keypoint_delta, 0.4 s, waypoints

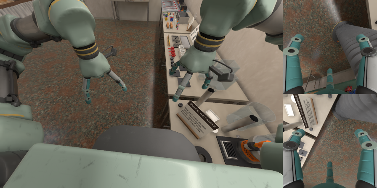R 166 275 244, 0 100 0, -99 0 10, 141, tips 0 -78 147, 68 39 147, -68 39 147. L -151 302 254, 0 100 0, 100 0 -10, 142, tips 0 82 147, 71 -41 147, -71 -41 147. Base. Camera 1524, 0 81 59, 100 0 0

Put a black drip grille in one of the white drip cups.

R589503453466501505532500498t500514500i483490500m517490500 L501500499500500501500499501 B500500500
